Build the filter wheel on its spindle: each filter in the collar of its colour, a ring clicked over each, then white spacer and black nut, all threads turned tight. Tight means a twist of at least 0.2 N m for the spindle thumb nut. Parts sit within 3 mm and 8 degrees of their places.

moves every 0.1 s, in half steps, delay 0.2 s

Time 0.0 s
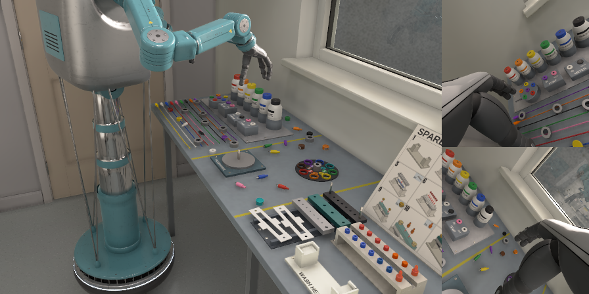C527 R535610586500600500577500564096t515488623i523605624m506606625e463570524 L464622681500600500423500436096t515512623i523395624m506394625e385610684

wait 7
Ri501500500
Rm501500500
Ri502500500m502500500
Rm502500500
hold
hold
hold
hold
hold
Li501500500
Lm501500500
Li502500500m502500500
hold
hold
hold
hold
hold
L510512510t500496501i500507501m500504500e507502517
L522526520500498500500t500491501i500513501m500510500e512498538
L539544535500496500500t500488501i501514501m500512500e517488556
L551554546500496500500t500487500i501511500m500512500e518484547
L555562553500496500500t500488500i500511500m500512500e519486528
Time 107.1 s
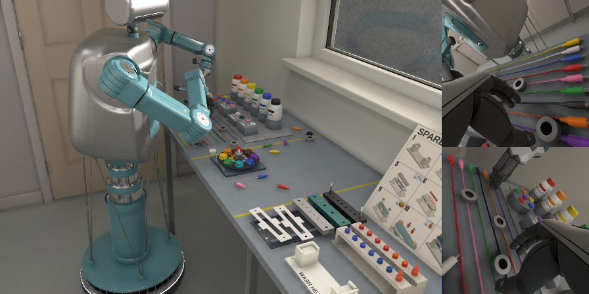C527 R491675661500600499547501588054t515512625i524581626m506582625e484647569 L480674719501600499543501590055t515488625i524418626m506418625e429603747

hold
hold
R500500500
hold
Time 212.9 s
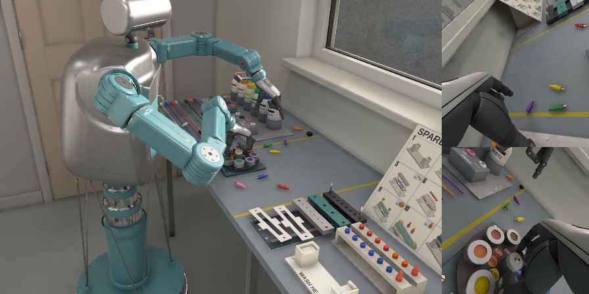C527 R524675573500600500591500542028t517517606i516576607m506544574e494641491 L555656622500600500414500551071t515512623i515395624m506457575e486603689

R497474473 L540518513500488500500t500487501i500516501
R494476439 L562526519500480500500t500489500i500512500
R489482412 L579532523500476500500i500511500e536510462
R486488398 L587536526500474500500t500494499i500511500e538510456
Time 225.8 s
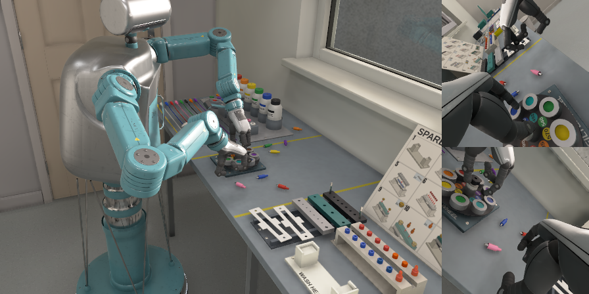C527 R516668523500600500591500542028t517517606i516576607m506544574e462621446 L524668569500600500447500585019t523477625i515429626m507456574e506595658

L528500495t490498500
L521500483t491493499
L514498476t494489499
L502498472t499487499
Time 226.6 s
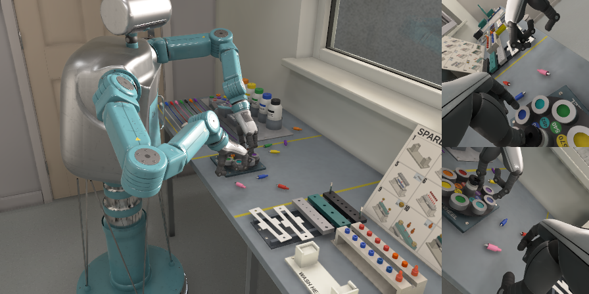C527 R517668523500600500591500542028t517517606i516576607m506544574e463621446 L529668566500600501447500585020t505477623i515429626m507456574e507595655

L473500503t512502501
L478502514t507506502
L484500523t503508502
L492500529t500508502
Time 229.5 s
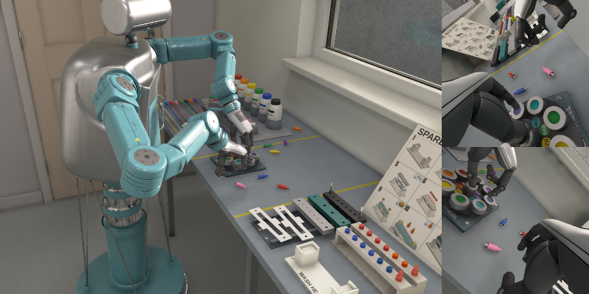C527 R516668523500600500591500542028t517517606i516576607m506544574e462621446 L525668567500600500428500570014t521472624i515429626m507456574e507597655

L523502519500490500500t492505500
L528500509501490498500t491500499
L527500500501490498500t492496499
L524500490500490500500t494492499
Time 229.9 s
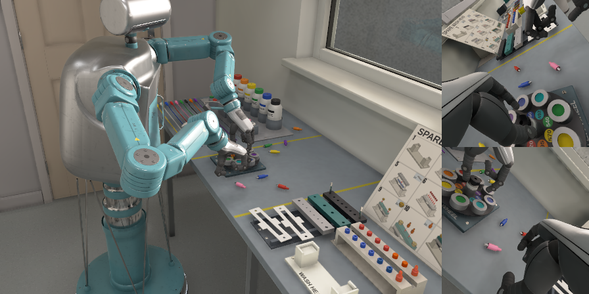C527 R516668523500600500591500542028t517517606i516576607m506544574e462621446 L526669571499600499423500564027t519484625i515429626m507456574e506598658

L519498484500490500500t498489499
L510498478500490500500t502488499
L500498476498490499500t506488500
L490498476498490499500t510490500e507498476
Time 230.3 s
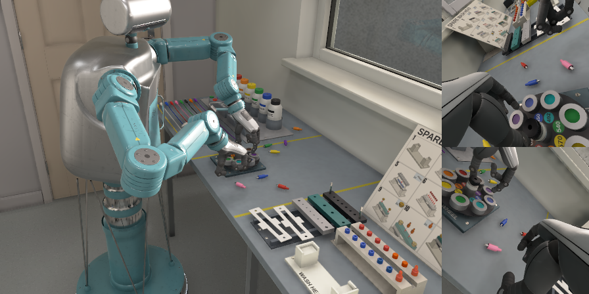C527 R516668523500600500591500542028t517517606i516576607m506544574e463621446 L531669571500600500418500558027t507485624i515429626m507456574e507599655

L484500481500490500500t512494500
L476500488499490502500t513499501
L476502500499490502500t510505502
L479504510500490500500t506508502
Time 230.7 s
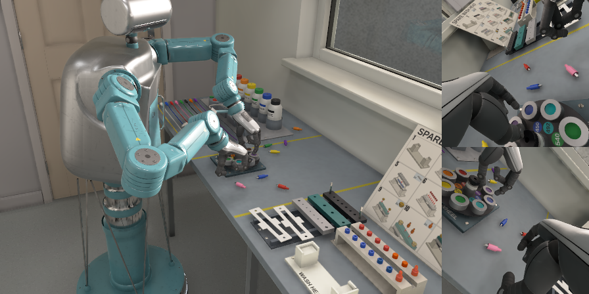C527 R517668523500600500591500542028t517517606i516576607m506544574e463621446 L530668567500600500414500552011t510469622i515429626m507456574e508599651

L484504516500490500500t503510502
L491502520502490501500t499511502
L498502523502490501500t497509501
L508500523500490500500t494506500
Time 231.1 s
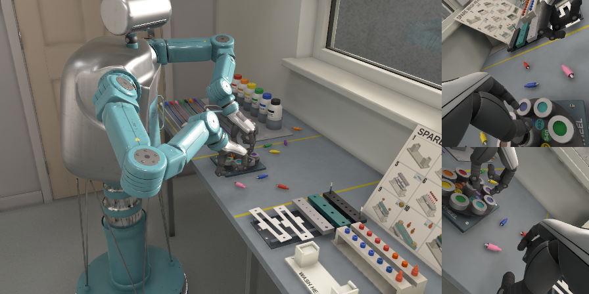C527 R516668523500600500591500542028t517517606i516576607m506544574e463621446 L526669568500600499411500546014t522472624i515429626m507456574e508600651

L514500522500488500500t492504500
L521500515501488498500t491500500
L526500508501490498500t492496500
L526500498500490500500t494493499
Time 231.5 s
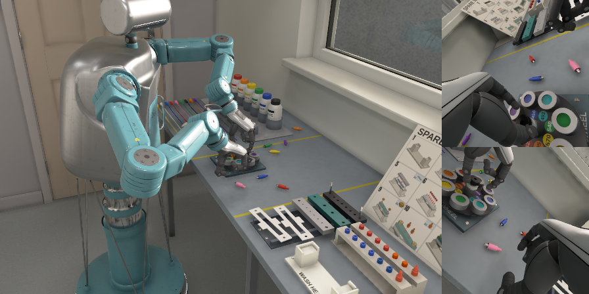C527 R516668523500600500591500542028t517517606i516576607m506544574e462621446 L527669572499600500408500538027t521484625i515429626m507456574e507600653

L524500490500490500500t497489499
L515500481500490500500t501487499e507496473
L507498476498490499500t505486499
L498498474498490499500t509487499
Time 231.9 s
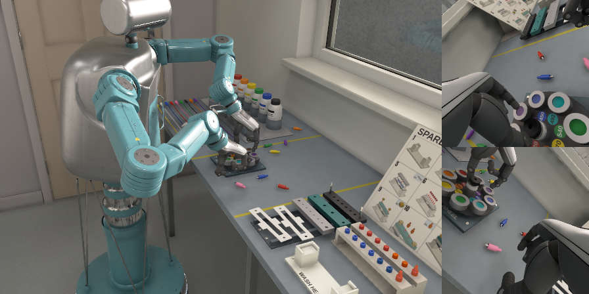C527 R516668523500600500591500542028t517517606i516576607m506544574e463621446 L531669573499600500405499531029t508487624i515429626m507456574e508601652

L490500476500490500500t512492500
L482500480498490499500t515496500
L475500487500490500500t514503501
L474502502499490502500t508507502
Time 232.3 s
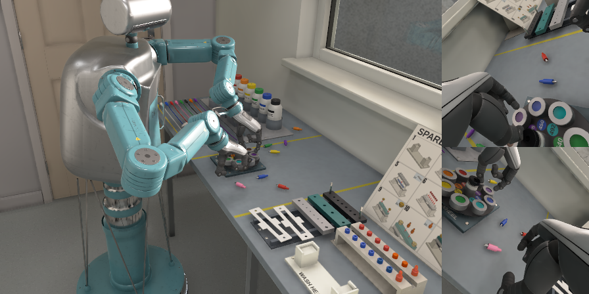C527 R517668523500600500591500542028t517517606i516576607m506544574e463621446 L532669570500600500403500524012t507469622i515429626m507456574e509600647

L479502510500490500500t503509502
L487502518500490500500t500509502
L492502521500490500500t497509502
L500500524500488500500t494507501
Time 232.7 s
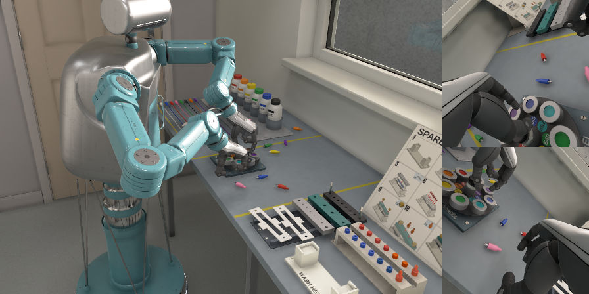C527 R516668523500600500591500542028t517517606i516576607m506544574e462621446 L527669570500600500402500517013t523471623i515429626m507456574e509601645

L510500524500488500500t493505500
L518500520500490500500t492501500
L522500513502490501500t491497499
L525498506501490498500t492492499e502492494
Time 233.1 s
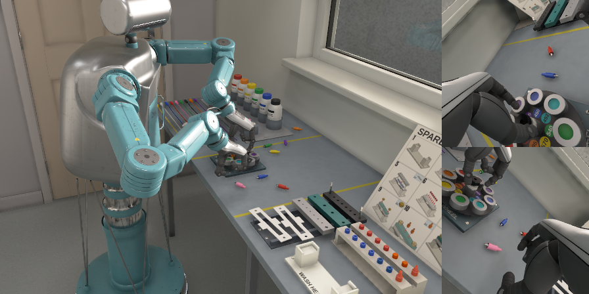C527 R516668523500600500591500542028t517517606i516576607m506544574e462621446 L527669574500600499400500510026t522484625i515429626m507456574e509602647

L526498498501490498500t493488499
L523498492501490498500t495483499
L522498486500488500500t498479498
L517498483500488497500t502475498
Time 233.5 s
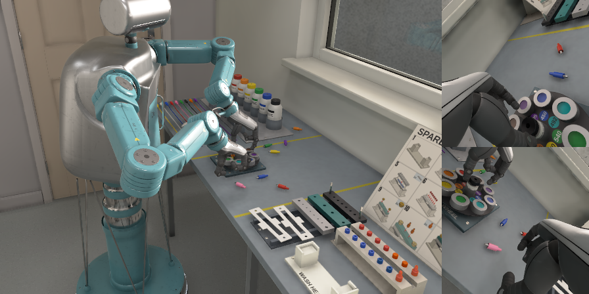C527 R516668523500600500591500542028t517517606i516576607m506544574e463621446 L530669575499600500400499503035t513492625i515429626m507456574e509601647

L511498481500490497500t506472498
L504496481500490497500t510468497
L498496482500488497500t515466497
L493496485497488498500t518466496
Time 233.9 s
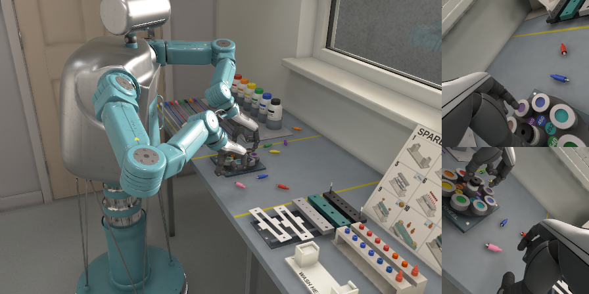C527 R516667523500600500591500542028t517517606i516576607m506544574e463621446 L530669572499600501400499496036t502493624i515429626m507456574e509602642

L487494491497488498500t521467495
L481494503500488497500t519469493
L476496517501490498500t508478493
L481498516500494500500t502491496
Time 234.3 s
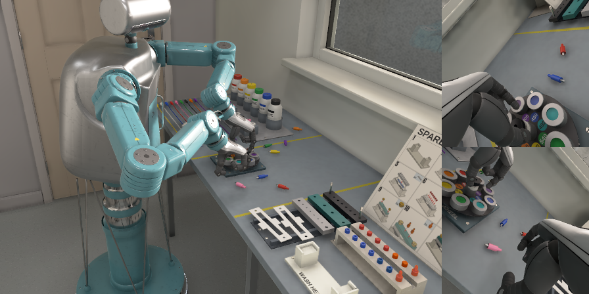C527 R516667523500600500591500542028t517517606i516576607m506544574e462621446 L526669570499600500401499488017t516475624i515429626m507456574e510604639

Lt497499499
Lt495505502
Lt493509503
Lt491512504
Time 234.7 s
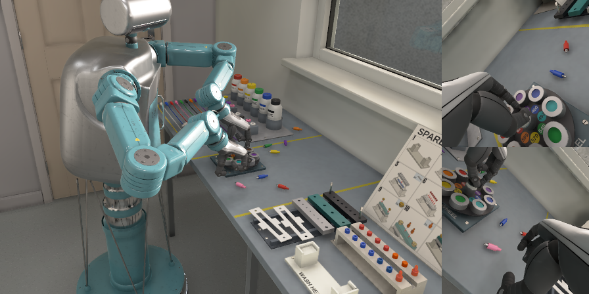C527 R516668523500600500591500542028t517517606i516576607m506544574e463621446 L523669572500600500401500483000t528457618i515429626m507456574e510604639

L501498506t488508504i500506500
L503498507t491507503
L503500507500502500500i500507499
L502500504500504500500t498502500i500507499
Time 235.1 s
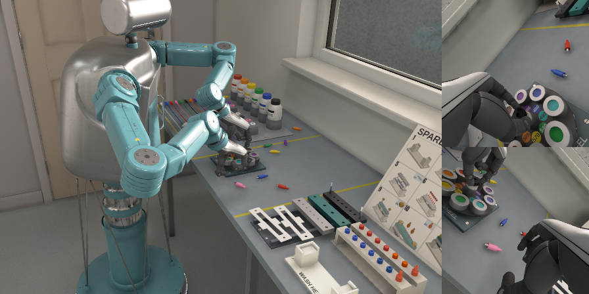C527 R516668523500600500591500542028t517517606i516576607m506544574e463621446 L523669573500600500401500483011t520469623i515430626m507456574e510604639

L502500501500504500500t499499500i500502500
L500500500500506500500t501487497i502512497m500500499
L498500499500508500500t502478493i504519493m500500497e499490504
L498500499500512500500i503519493
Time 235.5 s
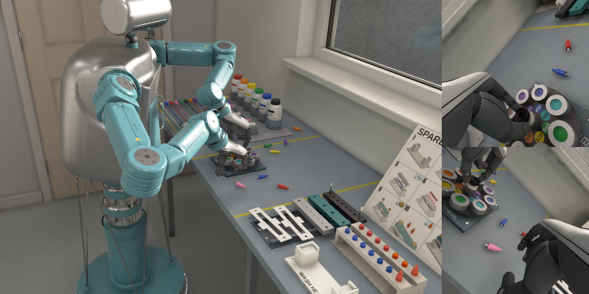C527 R516668523500600500591500542028t517517606i516576607m506544574e463621446 L523668574500600500401500485012t515473624i515436626m507456574e510604641

L500498497500518500500t502478493i503522492m500500497
L500498497500526500500t503475491i504525490m500500497
L501498498500526500500t503471488i505529487m500500497
L500498497t505468486i503533484m500500497
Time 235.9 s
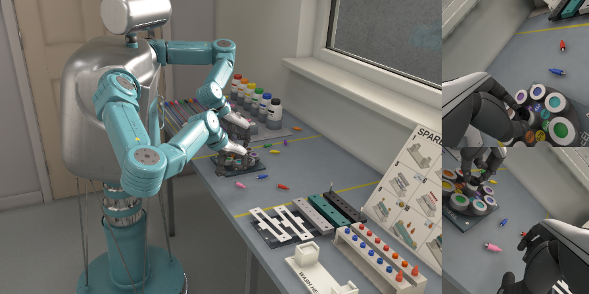C527 R516668523500600500591500542028t517517606i516576607m506544574e462621446 L523669574500600500400500494008t515469624i515437625m507456571e509602643

Lt511465484i498535480m500500497
Lt513464482i503538479m500500497
Lt514461480i507538478m500500497
L498498499499504502500m500500497
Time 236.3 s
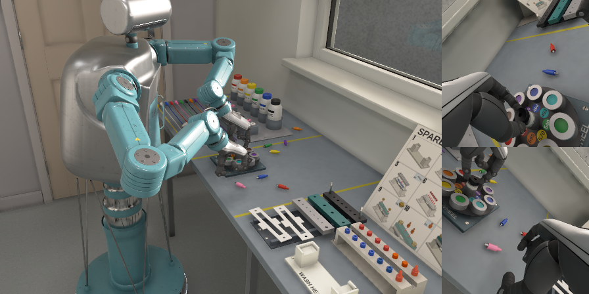C527 R516668523500600500591500542028t517517606i516576607m506544574e462621446 L523669574500600500400500505006t509468623i517438625m507456567e509602645

L500498497500520500500m500499498
L500498497500538500500
L500498497498550499500e490484542
L499498494497552500500
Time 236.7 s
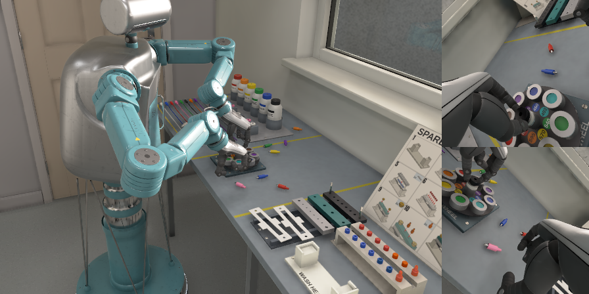C527 R516668523500600500591500542028t517517606i516576607m506544574e462621446 L523669574500600501401500511007t515468624i515438625m507456564e509601647

L497498493499554502500
L497498493499554502500
L497498493498554499500e489484526
L495498494498550499500t504461480i508538479m500500499
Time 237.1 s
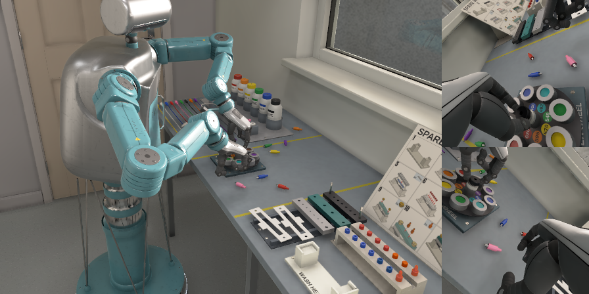C527 R517668523500600500591500542028t517517606i516576607m506544574e463621446 L524669575500600501411500545007t518468624i515438625m507455563e507598656

L495498494499534502500
L495498494499516502500
hold
hold
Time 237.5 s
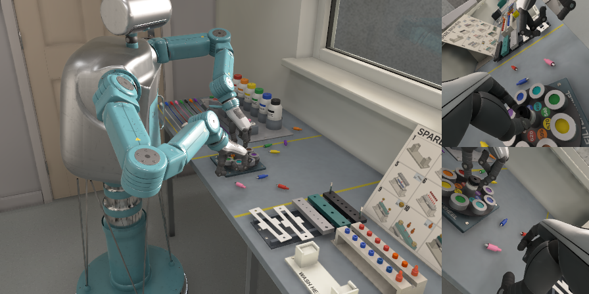C527 R517668523500600500591500542028t517517606i516576607m506544574e462621446 L524669574500600501429500571007t518468624i515438625m507455563e505595661

L492498494499512502500
L490498493499526502500
L489500492499544502500
L487500494499556502500e497460493
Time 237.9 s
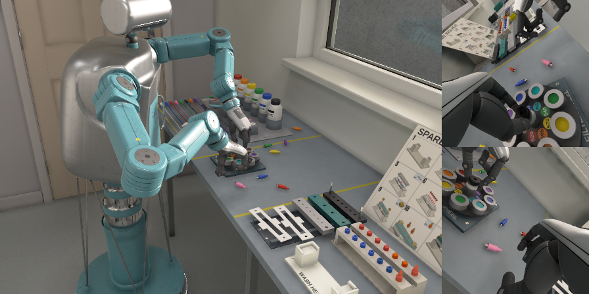C527 R517668523500600500591500542028t517517606i516576607m506544574e462621446 L524669574501600501432500574007t518468624i515437625m507455562e505595661

L488500496500560503500e500454483
L488500496500556503500
L490500498499554502500t505462480e502512501
L490500498499556502500e502552514
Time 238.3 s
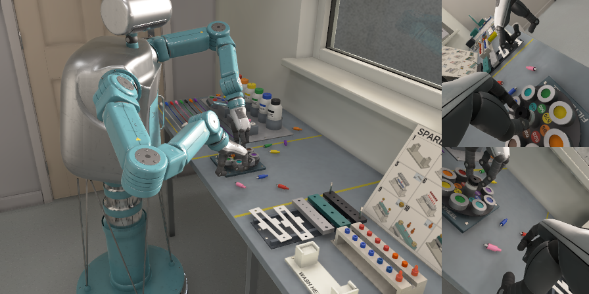C527 R517668523500600500591500542028t517517606i516576607m506544574e463621446 L524669574501600501462499592007t516467624i515437625m507455562e504588660

L487500498499560502500
L486500500500564503500
L486498500500554503500
L486498502499532504500
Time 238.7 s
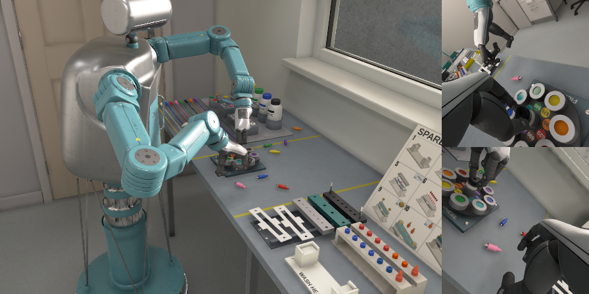C527 R517668523500600500591500542028t517517606i516576607m506544574e462621446 L524669573501600500500500600007t516468624i515437625m507455562e505595661

hold
hold
hold
L492498504t504465483i508537480
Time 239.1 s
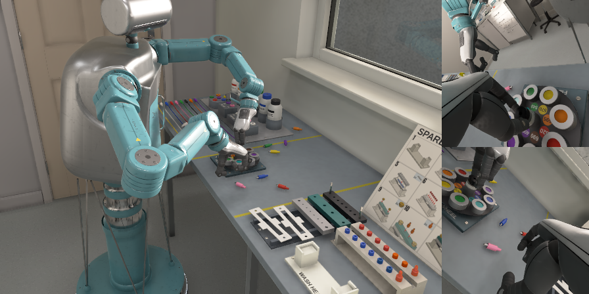C527 R517668523500600500591500542028t517517606i516576607m506544574e463621446 L524668573501600499524501597007t516467624i515436626m507455562e505602660

L499498504t502472488i506531485m500499500
L499498504t501479492i504525490m500499499
Lt500486496i503518494
L498496506t499492498i502513496
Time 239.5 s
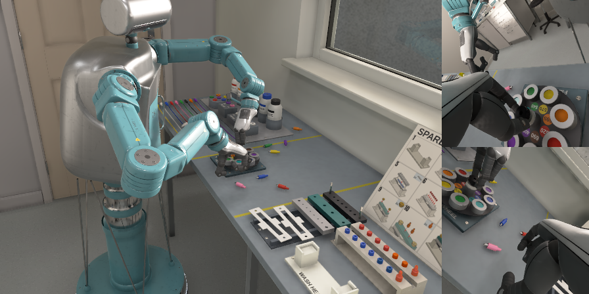C527 R516668523500600500591500542028t517517606i516576607m506544574e462621446 L525668573500600499524501597007t517467624i515436626m507455562e505602659

Lt499495499i502510497
L499496504t498497499i501509497m500500501
L498494503t498498499i501509498
L498490503t498499499i501508498m500501502
L498488503i501507498m500501503
L499484504t500499500m500501504
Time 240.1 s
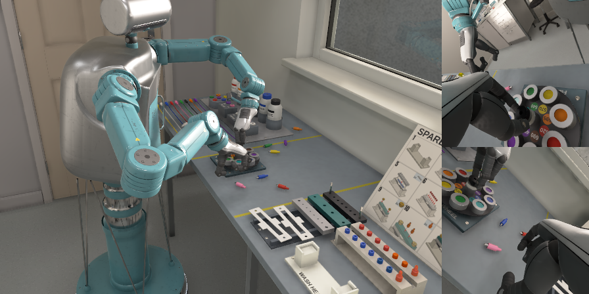C527 R516668523500600500591500542028t517517606i516576607m506544574e462621446 L525668574500600499525501597009t516468624i515434626m507454562e505602659

L499484504t501500500
L500484503t501500500i501504499m499500503
L500486500i500501500
L500490500m500500502
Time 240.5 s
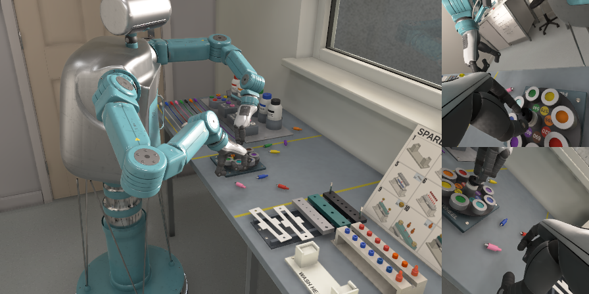C527 R516668523500600500591500542028t517517606i516576607m506544574e463621446 L525665574500600500525501597005t515468624i515438624m507456566e505601660

Lt500500501i500499501m500501507
Lt500498501i500502501
Lt500497501
L500500497t500496500i500504500
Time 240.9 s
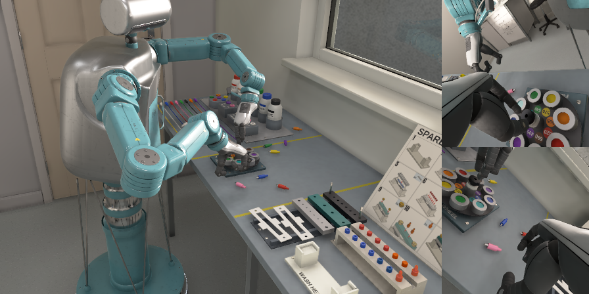C527 R516668523500600500591500542028t517517606i516576607m506544574e463621446 L525663574500600500525500597005t516468624i516439625m506456570e505600660

L499502494501500498500t499495500i500505500
Lt499495500i500505500
Lt500495500i501505500
L501500498t500495500i501506500
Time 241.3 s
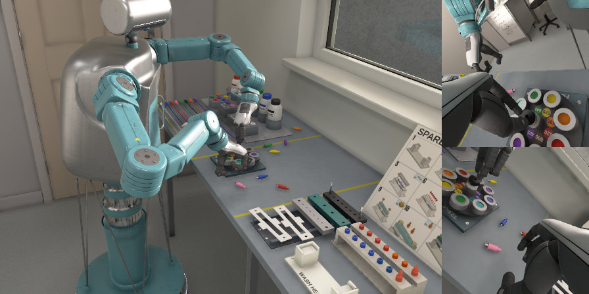C527 R516668523500600500591500542028t517517606i516576607m506544574e463621446 L525663574500600500525500597000t515464624i516442626m506457574e505600660

Lt501497499i501504499m500500499
Lt500496499i500504499m500500498
L498500499500496500500t500497499i500503499
L497500500500482500500t500503500i500497500
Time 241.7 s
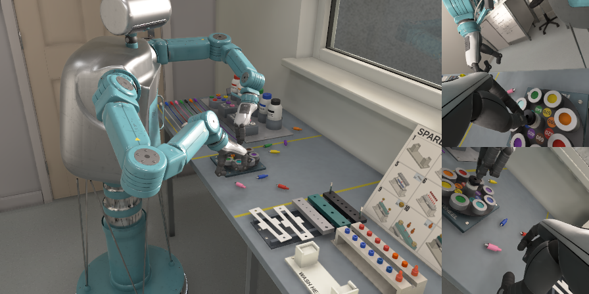C527 R516668523500600500591500542028t517517606i516576607m506544574e463621446 L525663573500600500525500597000t515459625i517447626m506457574e505600659

L499500502500470500500t500512500i499488500m500500501
L499500502500462500500t500517500i499482500m500500502
L498500499500460500500t500515500
L498500499500460500500e496456499
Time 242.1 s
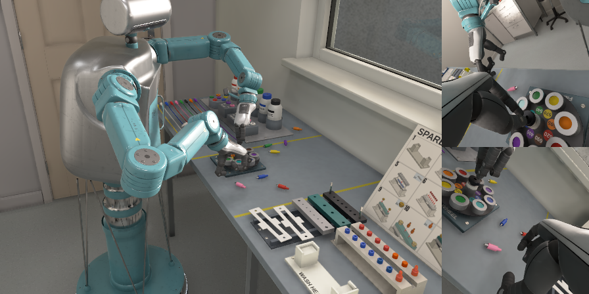C527 R516668523500600500591500542028t517517606i516576607m506544574e463621446 L524664573500600500514500599000t515463625i516444626m506457573e505598661

L498500499500462500500
L498500499500462500500
L498502499499460502500
L497502500499460502500
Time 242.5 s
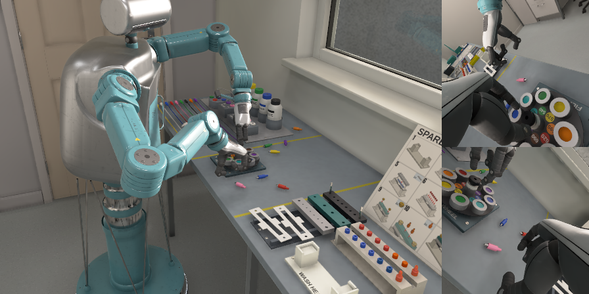C527 R516668523500600500591500542028t517517606i516576607m506544574e463621446 L524664573500600501485499599019t515477625i515429626m506457574e504589661

L497502500500460500500
L498500499500460500500
L498500499500460500500
L500500500500460500500
